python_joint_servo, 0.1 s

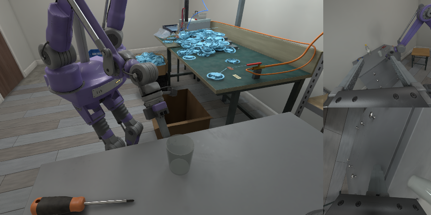R joints 4 30 136 -13 54 119, 559 -259 803, 47 -22 -85, 76 -40 52, 0. L joints 36 15 90 81 109 67, 460 248 1232, 26 -95 -18, -95 -22 -21, 80. Torso joints 289. Camera 767 -623 1226, -44 70 -56, 86 51 -4
right.servo_j([0.062, 0.524, 2.368, -0.228, 0.936, 2.080])
right.gripper.move(0.000)
left.servo_j([0.628, 0.261, 1.578, 1.421, 1.907, 1.177])
left.gripper.move(0.080)
torso.move(0.289)

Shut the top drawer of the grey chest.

right.servo_j([0.074, 0.541, 2.358, -0.229, 0.924, 2.069])
left.servo_j([0.627, 0.261, 1.578, 1.420, 1.906, 1.177])
